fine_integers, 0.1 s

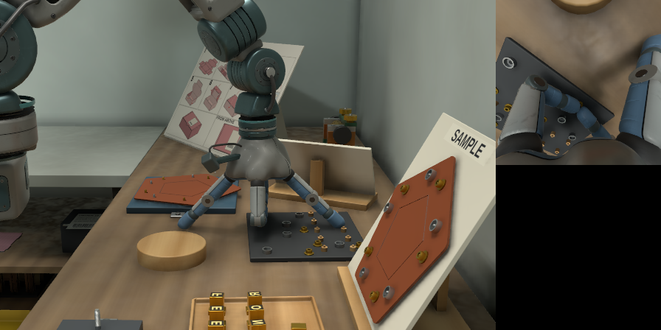R 511 -141 -2, 3 -2 -100, 50 87 0, 1, tips 0 -10 127, 125 0 137, 0 10 127, -124 0 138. Base. Camera 81 -976 358, 42 87 -26, 90 -44 0
51089,-14109,-177,8068,30007,-192,135,0,-999,12702,12502,0,13717,0,1036,12694,-12424,0,13792,0,0,0

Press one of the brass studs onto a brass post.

51008,-14169,-85,8067,30009,-212,0,0,-940,12690,11936,0,14272,0,986,12684,-11924,0,14192,-4,0,2
